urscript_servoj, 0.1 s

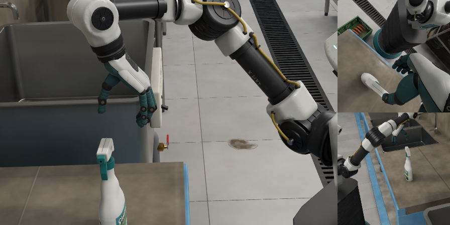R joints 6 142 66 -31 113 25, 437 -419 341, 27 -21 -94, -74 59 -34, 67, tips 15 6 124, 21 88 125, 4 88 125, -13 88 122, -27 90 109. Torso joints 116. Camera 1082 405 907, -60 -64 -48, -71 70 -4
servoj([0.1077, 2.4707, 1.1450, -0.5360, 1.9736, 0.4442])
rq_move(77)
set_thumb([0.015, 0.006, 0.124])
set_index([0.021, 0.088, 0.125])
set_middle([0.004, 0.088, 0.125])
set_ring([-0.013, 0.088, 0.122])
set_little([-0.027, 0.090, 0.109])
set_torso([0.116])

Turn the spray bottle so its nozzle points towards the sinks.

servoj([0.1132, 2.4707, 1.1519, -0.5346, 1.9745, 0.4489])
rq_move(75)
set_thumb([0.015, 0.005, 0.124])
set_index([0.021, 0.089, 0.125])
set_ring([-0.013, 0.089, 0.122])
set_little([-0.027, 0.091, 0.109])
